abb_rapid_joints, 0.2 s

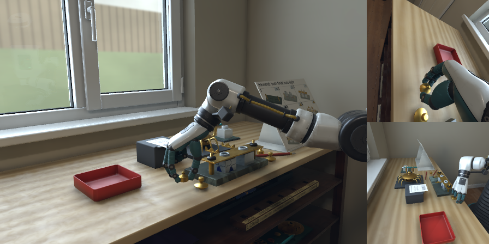R joints 35 -2 80 14 -77 -24, 612 -171 51, 0 0 -100, 90 43 0, 18, tips 15 30 124, 24 63 125, 6 63 125, -10 43 56, -22 42 51. Torso joints 318. Base. Camera 384 495 317, 32 -93 -18, -95 -32 -2
MoveAbsJ [34.6,-1.7,80.0,13.7,-77.4,-23.8], vmax, fine, tool0;
g_MoveTo 18.5;
Set_thumb [15.4,29.7,123.8];
Set_index [23.7,63.2,125.5];
Set_middle [6.0,63.1,124.6];
Set_ring [-10.0,43.1,55.5];
Set_little [-21.8,41.7,51.2];
Set_torso [318.3];
Set_base [0.0,0.0,0.0];

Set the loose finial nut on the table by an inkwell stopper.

MoveAbsJ [34.9,-4.0,73.6,11.8,-71.3,-25.6], vmax, fine, tool0;
g_MoveTo 4.0;
Set_thumb [15.9,39.3,120.7];
Set_index [22.3,56.8,123.5];
Set_middle [5.9,58.6,123.0];
Set_ring [-10.2,43.4,55.3];
Set_little [-21.4,41.7,51.2];
Set_base [0.1,-0.1,0.0];
